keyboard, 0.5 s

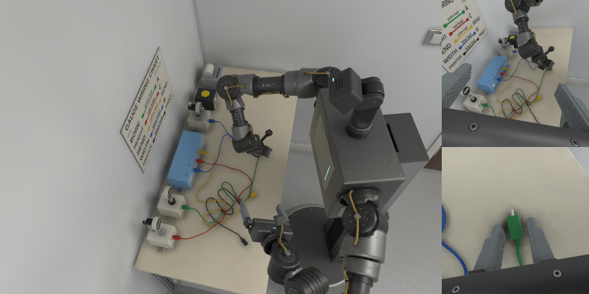R 85 1504 911, 27 89 37, 82 -1 -57, 30. L 38 1015 417, -21 36 91, 90 43 4, 110. Base. Camera 2345, -7 85 53, 100 8 0

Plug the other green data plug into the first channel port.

R> a1 f3 x30
